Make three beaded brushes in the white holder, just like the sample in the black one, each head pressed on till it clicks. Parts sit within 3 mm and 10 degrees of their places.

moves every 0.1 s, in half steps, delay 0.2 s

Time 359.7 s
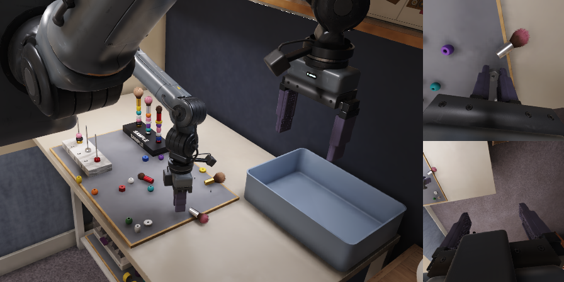C529 R543578395500600500563500422094e502492333 L488687487501600500523500403019e439582526

L428464561499514502500
L427464563499514502500
L427464563500514500500
L427464563500512500500
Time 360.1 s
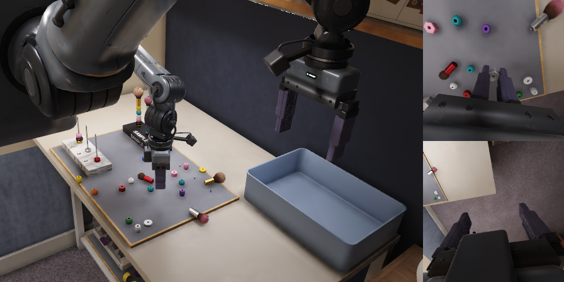C529 R543578395500600500563500422094e502492333 L472678501500600500513500401019e426573542

L428466561501512503500
L426466560501514503500
L427466563500514500500
L427466563500514500500
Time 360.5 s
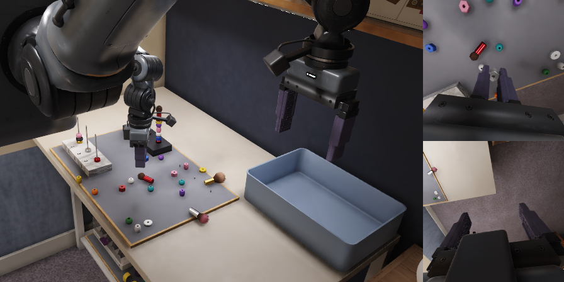C529 R543578395500600500563500422094e502492333 L454669517500600500501500400019e403564555

L427464563500514500500e400462516
L427466563500514500500e399460509
L424470564499514502500e397470501
L424474564499514502500
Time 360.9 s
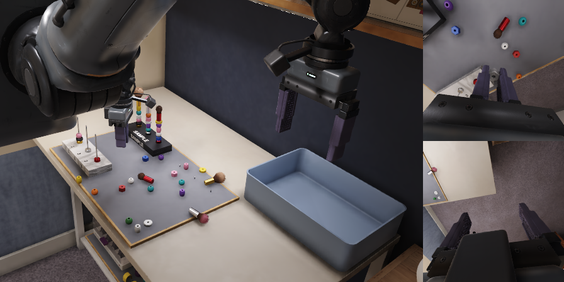C529 R543578395500600500563500422094e502492333 L438661531501600500490500401019e380555559

L424478564500514500500
L423482565502514501500
L423488565502514501500
L422492567500514500500
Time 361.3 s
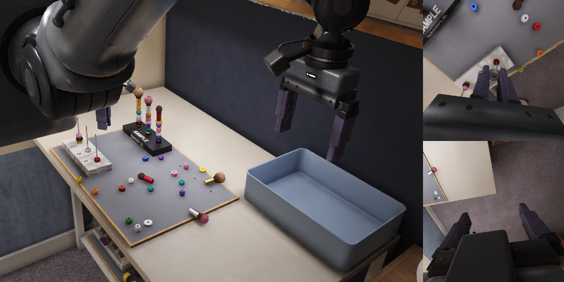C529 R543578395500600500563500422094e502492333 L421656545500600500479500402019e357552556

L421498566500514500500
L424500564500514500500
L436500554500514500500
L451500544502510501500
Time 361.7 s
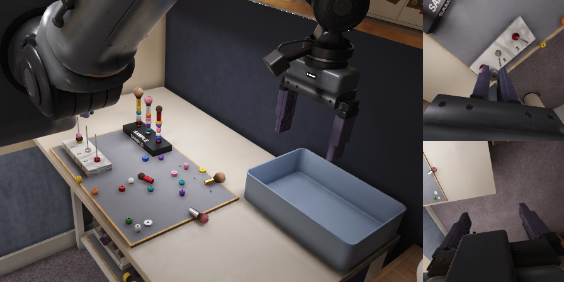C529 R543578395500600500563500422094e502492333 L406655558501600500470500405019e343552550

L471500523502506501500
L489500508
L499500502
hold
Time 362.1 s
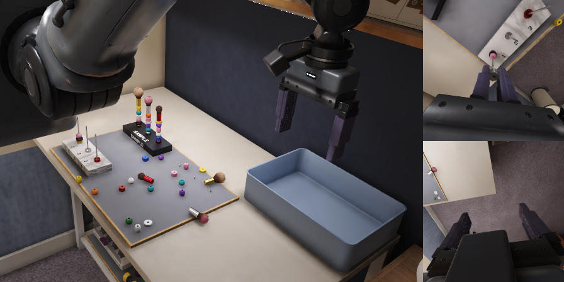C529 R543578395500600500563500422094e502492333 L397655566501600500464500407019e335552545

hold
L500516500
L502530501
L502532501498500499500
L500528500
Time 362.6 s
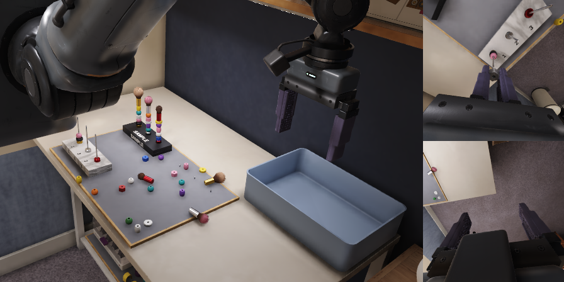C529 R543578395500600500563500422094e502492333 L397657566500600500464500407019e335553546

L499528502500500500500
L500532500
L500546500
L500560500
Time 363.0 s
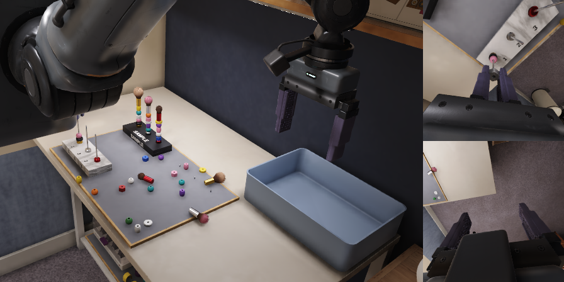C529 R543578395500600500563500422094e502492333 L397664566500600499464500407019e338553547

L500556500
L500542500500500500519
L500522500
hold
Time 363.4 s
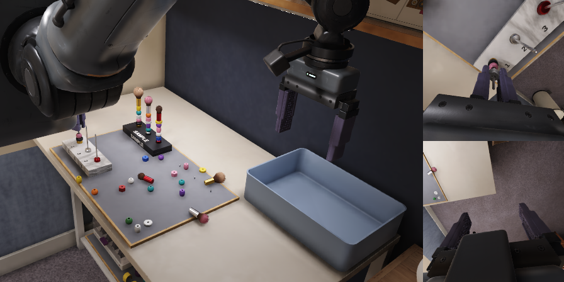C529 R543578395500600500563500422094e502492333 L397676566500600499464499407019e345557551

hold
hold
hold
hold
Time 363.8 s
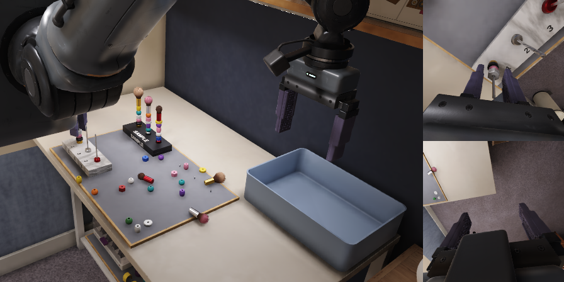C529 R543578395500600500563500422094e502492333 L397678566500600499464499407038e345557551

hold
L503478499
L506452497
L521428491
L540418481
L560424473
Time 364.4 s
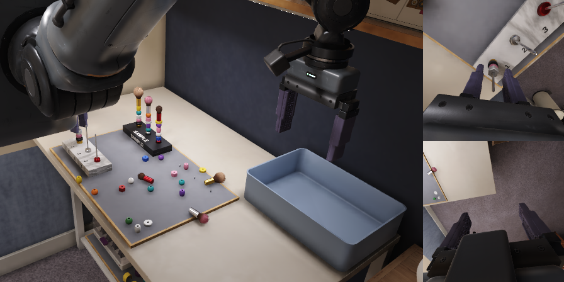C529 R543578395500600500563500422094e502492333 L398671565500600499464499407038e341555549

L575442466
L588476459e573492533
L595506456e595500535
L596524457e604508531
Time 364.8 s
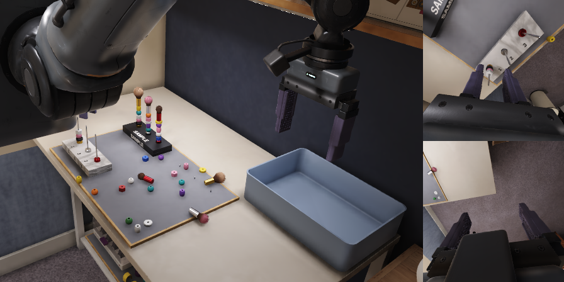C529 R543578395500600500563500422094e502492333 L410657560500600500464500407038e345553551

L593530455
L595530456
L595532456
L595530456
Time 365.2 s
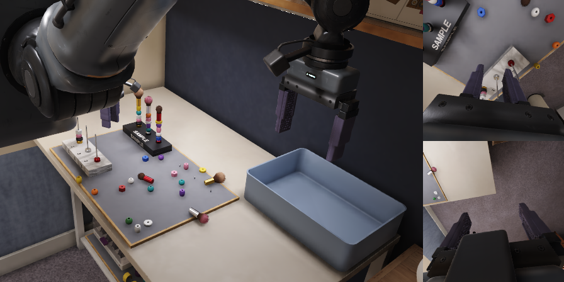C529 R543578395500600500563500422094e502492333 L433661549500600499464499407038e373556559

L595530456
L595530456
L593530455e602524476
L594530458e601522469
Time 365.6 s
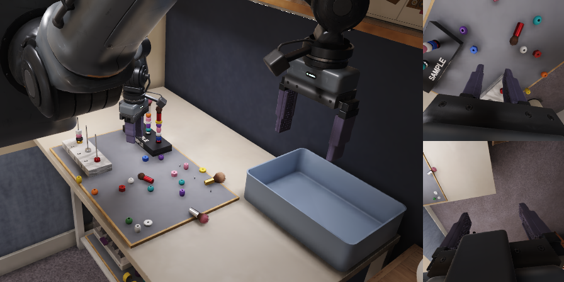C529 R543578395500600500563500422094e502492333 L452667540500600499464499407038e391560558

L594532458
L592532457
L589532457503500499500
L570538468
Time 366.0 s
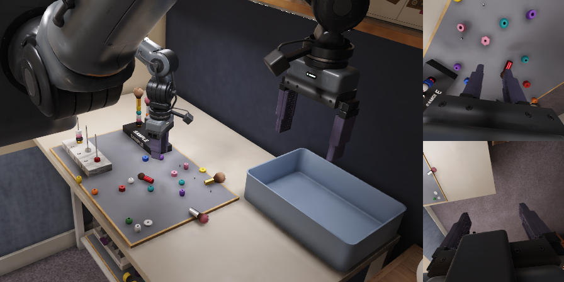C529 R543578395500600500563500422094e502492333 L475675529500600499464499407038e418568548

L546544477
L521532491
hold
L501502503
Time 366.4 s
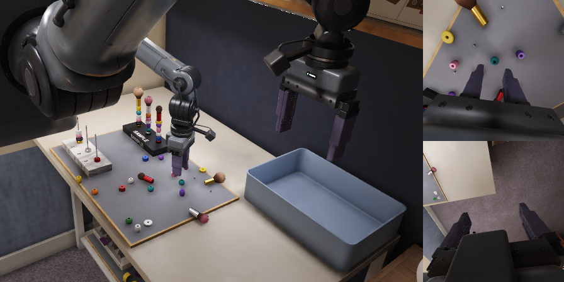C529 R543578395500600500563500422094e502492333 L488683523500600500464500407038e429573540

hold
hold
hold
L498512499
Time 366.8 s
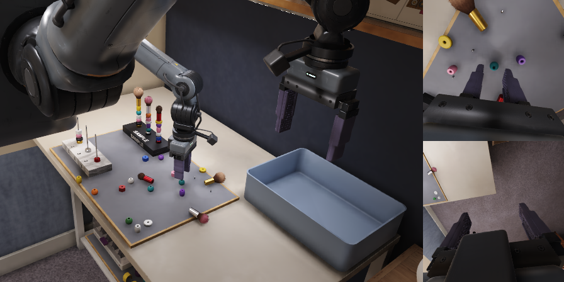C529 R543578395500600500563500422094e502492333 L489684523500600500464500407038e430574539

L499528497
L499538497
L500538500
L500526500
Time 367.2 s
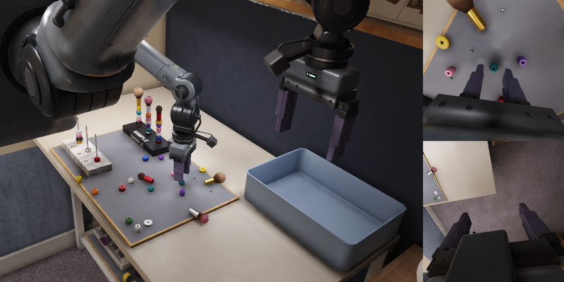C529 R543578395500600500563500422094e502492333 L489687522500600500464500407038e430576538

L501514498498500499500
hold
hold
L498500499500500500478
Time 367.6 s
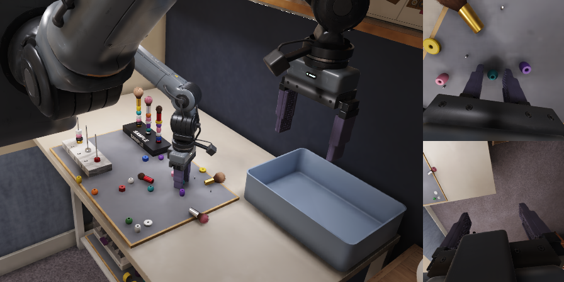C529 R543578395500600500563500422094e502492333 L489694522500600500464500407038e431580536

hold
hold
hold
hold
hold
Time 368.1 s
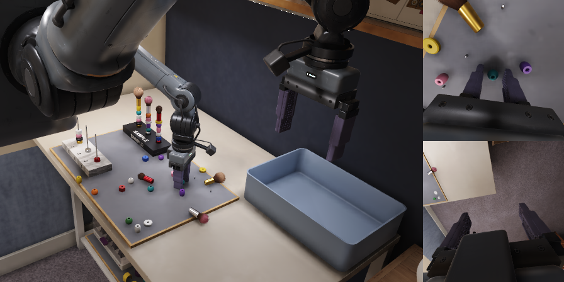C529 R543578395500600500563500422094e502492333 L489694522500600500464500407038e431580536

hold
hold
L496484503
L490470506
L464462519
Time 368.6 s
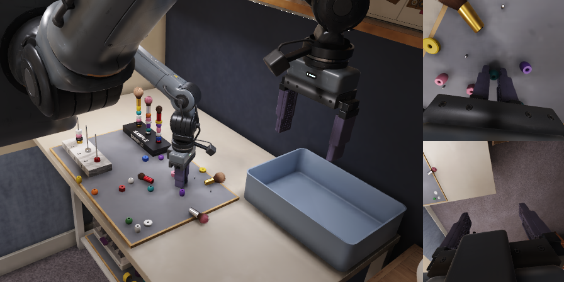C529 R543578395500600500563500422094e502492333 L489694522500600500464500407019e431580536

L438462530
L423462538
L417464539
L414466540
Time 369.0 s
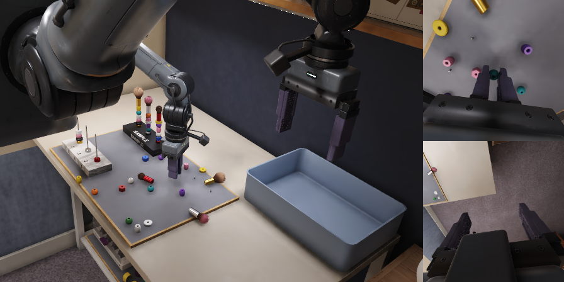C529 R543578395500600500563500422094e502492333 L479685527501600500464500407019e418572547

L414468540
L414468540
L414468540
L414468540e414462519
